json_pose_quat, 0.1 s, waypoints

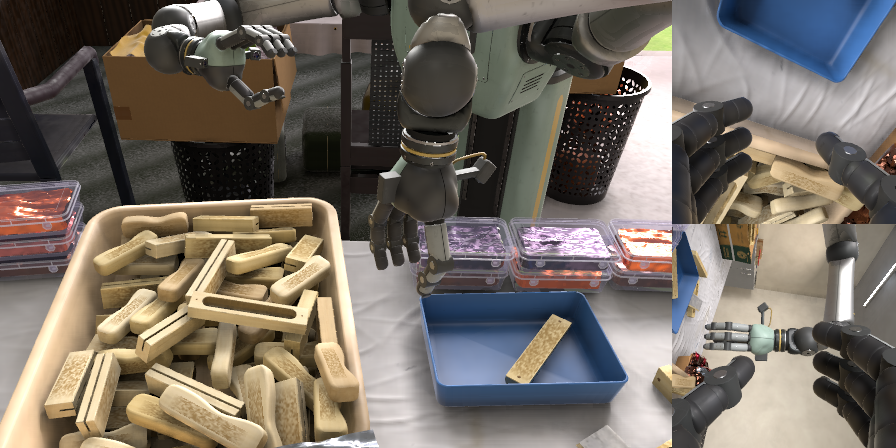R 508 -17 308, -24 97 6, -21 -11 97, 42, tips 0 -31 145, 23 29 147, 0 29 146, -23 29 146. L 573 325 177, 9 2 -100, 31 95 5, 46, tips 0 32 145, 23 -31 146, 0 -31 146, -23 -31 146. Camera 1017 689 640, -54 -61 -57, -75 66 0
{"right": {"position": [0.508, -0.017, 0.308], "rotation": [0.002, 0.161, -0.665, -0.729], "gripper": 0.042, "thumb": [0.000, -0.031, 0.145], "index": [0.023, 0.029, 0.147], "middle": [0.000, 0.029, 0.146], "ring": [-0.023, 0.029, 0.146]}, "left": {"position": [0.573, 0.325, 0.177], "rotation": [0.042, 0.160, 0.986, 0.016], "gripper": 0.046, "thumb": [0.000, 0.032, 0.145], "index": [0.023, -0.031, 0.146], "middle": [0.000, -0.031, 0.146], "ring": [-0.023, -0.031, 0.146]}}

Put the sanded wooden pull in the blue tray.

{"right": {"position": [0.509, -0.017, 0.309], "rotation": [0.000, 0.158, -0.662, -0.732], "gripper": 0.043, "index": [0.023, 0.029, 0.146], "ring": [-0.023, 0.028, 0.146]}, "left": {"position": [0.633, 0.272, 0.177], "rotation": [0.062, 0.248, 0.967, 0.001], "thumb": [0.000, 0.033, 0.145]}}
